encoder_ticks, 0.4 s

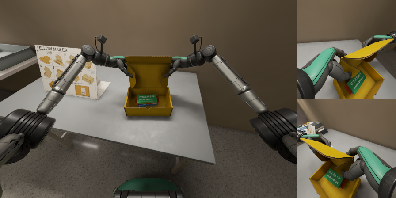R joints 65 33 -40 73 93 -64 19, 628 -81 969, -27 72 -64, 95 32 -4, 41, tips 12 19 124, 23 75 125, 6 75 124, -10 41 64, -21 39 58. L joints 63 29 -34 70 89 -69 16, 631 83 969, -29 -71 -64, -94 35 4, 42, tips 12 -18 124, 24 -75 125, 6 -76 125, -10 -40 64, -21 -39 58. Torso joints 218. Base. Head 0 38. Camera 154 0 1267, 68 0 -73, 0 -100 0
2788,2420,1591,2882,3103,1320,2261,41,12,19,124,23,75,125,6,75,124,-10,41,64,-21,39,58,2769,2374,1663,2850,3058,1266,2227,42,12,-18,124,24,-75,125,6,-76,125,-10,-40,64,-21,-39,58,218,0,0,2048,2048,2481

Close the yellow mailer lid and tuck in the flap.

2783,2426,1584,2905,3071,1351,2312,24,15,31,122,23,68,124,6,67,124,-10,41,61,-21,40,55,2767,2385,1646,2876,3039,1303,2280,28,15,-28,123,24,-69,125,6,-69,124,-10,-41,62,-21,-40,57,218,0,0,2048,2048,2481
